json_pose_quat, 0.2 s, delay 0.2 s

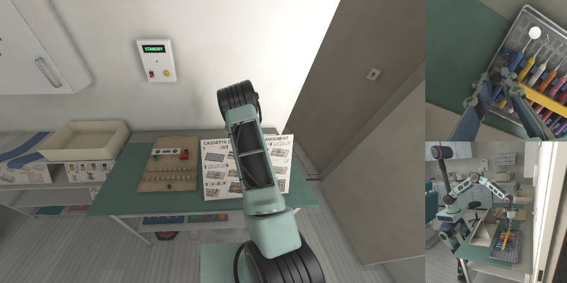R 638 -15 57, 1 0 -100, 71 -71 1, 19. Base. Camera 0 132 682, 73 -3 -69, -4 -100 0
{"arm": {"position": [0.638, -0.015, 0.057], "rotation": [0.003, 0.924, 0.382, 0.004], "gripper": 0.019}, "base": [0.000, 0.000, 0.000]}

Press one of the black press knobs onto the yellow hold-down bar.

{"arm": {"position": [0.638, -0.015, 0.053], "gripper": 0.028}}
